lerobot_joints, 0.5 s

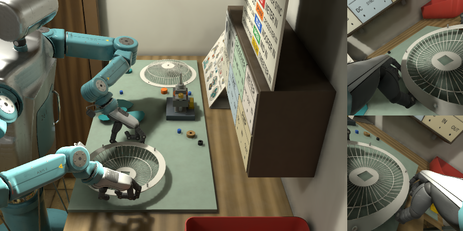R joints 50 90 -53 139 50 -50 67, 431 -295 835, 0 21 -98, 100 0 0, 40, tips 14 9 116, 15 85 116, 6 44 74. L joints 95 12 -96 123 40 -92 116, 431 -47 834, 0 -21 -98, -100 0 0, 39, tips 15 -10 115, 15 -84 116, 6 -44 74. Torso joints 190. Base. Camera 573 -1144 1671, 1 84 -54, 100 -1 1
{"right_j1.pos": 50.2, "right_j2.pos": 90.2, "right_j3.pos": -52.5, "right_j4.pos": 139.4, "right_j5.pos": 49.9, "right_j6.pos": -49.9, "right_j7.pos": 66.8, "right_grip.pos": 42, "right_thumb_x.pos": 14.2, "right_thumb_y.pos": 9.0, "right_thumb_z.pos": 115.7, "right_index_x.pos": 15.0, "right_index_y.pos": 84.6, "right_index_z.pos": 116.0, "right_middle_x.pos": 6.0, "right_middle_y.pos": 43.6, "right_middle_z.pos": 74.5, "left_j1.pos": 94.9, "left_j2.pos": 12.4, "left_j3.pos": -96.3, "left_j4.pos": 123.0, "left_j5.pos": 40.1, "left_j6.pos": -92.0, "left_j7.pos": 115.5, "left_grip.pos": 41, "left_thumb_x.pos": 14.7, "left_thumb_y.pos": -9.6, "left_thumb_z.pos": 115.4, "left_index_x.pos": 14.6, "left_index_y.pos": -84.2, "left_index_z.pos": 115.9, "left_middle_x.pos": 6.4, "left_middle_y.pos": -43.8, "left_middle_z.pos": 73.7, "t1.pos": 190.5, "forward.pos": 0.0, "left.pos": 0.0, "turn_left.pos": 0.0}

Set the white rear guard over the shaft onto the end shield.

{"right_j1.pos": 51.6, "right_j2.pos": 90.8, "right_j3.pos": -50.9, "right_j4.pos": 140.3, "right_j5.pos": 53.3, "right_j6.pos": -51.4, "right_j7.pos": 65.7, "right_grip.pos": 41, "right_thumb_x.pos": 16.0, "right_thumb_y.pos": 10.0, "right_thumb_z.pos": 114.7, "right_index_x.pos": 14.9, "right_index_y.pos": 83.6, "right_index_z.pos": 117.0, "right_middle_x.pos": 6.0, "right_middle_y.pos": 43.6, "right_middle_z.pos": 74.3, "left_j1.pos": 96.1, "left_j2.pos": 12.4, "left_j3.pos": -94.4, "left_j4.pos": 123.7, "left_j5.pos": 42.1, "left_j6.pos": -93.1, "left_j7.pos": 115.0, "left_grip.pos": 42, "left_thumb_x.pos": 15.6, "left_thumb_y.pos": -8.6, "left_thumb_z.pos": 115.4, "left_index_x.pos": 15.5, "left_index_y.pos": -84.2, "left_index_z.pos": 116.9, "left_middle_x.pos": 6.4, "left_middle_y.pos": -43.8, "left_middle_z.pos": 73.8, "t1.pos": 190.6, "forward.pos": 0.0, "left.pos": -0.1, "turn_left.pos": 0.0}
